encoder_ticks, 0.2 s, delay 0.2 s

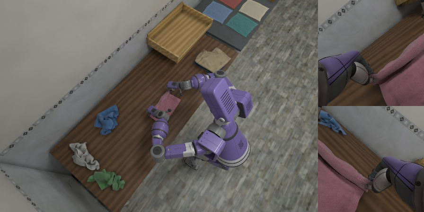R joints 83 44 -68 110 31 -65 54, 571 -111 101, 16 3 -99, 96 21 16, 0, tips 18 35 125, 22 52 126, 8 48 126, -13 46 122. L joints 106 51 -98 115 31 -60 77, 556 145 101, 16 -2 -99, -98 10 -16, 0, tips 15 -37 125, 22 -52 126, 3 -51 125, -12 -47 122. Torso joints 423. Base. Camera 160 604 1583, 24 -33 -91, -79 -62 2
2996,2550,1273,3298,2400,1307,2663,0,18,35,125,22,52,126,8,48,126,-13,46,122,3256,2630,935,3352,2403,1368,2921,0,15,-37,125,22,-52,126,3,-51,125,-12,-47,122,423,0,0,2048

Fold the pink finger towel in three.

2929,2605,1261,3396,2279,1339,2741,0,19,69,109,19,32,117,5,38,121,-13,46,122,3186,2671,931,3445,2235,1340,3008,0,19,-73,108,19,-30,116,5,-41,120,-12,-47,122,423,0,0,2048
